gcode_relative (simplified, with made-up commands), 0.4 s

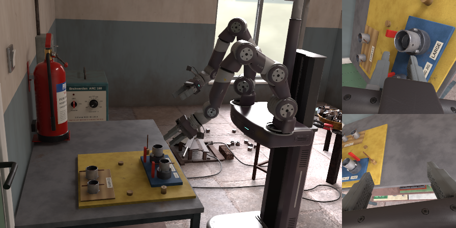R 402 -242 232, 83 20 -52, 13 -98 -17, 94. L 535 106 137, 74 -16 -66, -68 -11 -73, 34. Base. Camera 920 1513 760, -25 -91 -33, -97 25 5

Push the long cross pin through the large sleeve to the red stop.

T1 G91 G1 X-0.1 Y-0.3 Z0.0
T2 G91 G1 X14.3 Y-35.3 Z5.3 A-5.8 B11.8 C8.3 S33.6
